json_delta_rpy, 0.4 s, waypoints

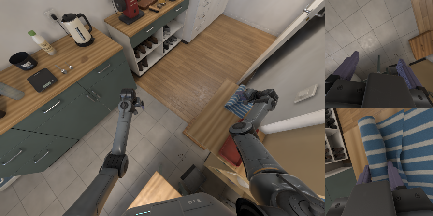R 529 -680 41, 52 6 -85, -70 -54 -47, 41. L 560 126 41, 0 0 -100, 0 -100 0, 94. Base. Camera 217 -10 787, 38 -7 -92, -18 -98 0

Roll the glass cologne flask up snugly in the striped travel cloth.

{"right": {"position": {"x": 27.2, "y": 21.6, "z": -2.1}, "rotation": {"roll": 14.3, "pitch": -17.7, "yaw": -2.3}, "grip": 0.33}, "left": {"position": {"x": -0.4, "y": -0.1, "z": 0.1}}}
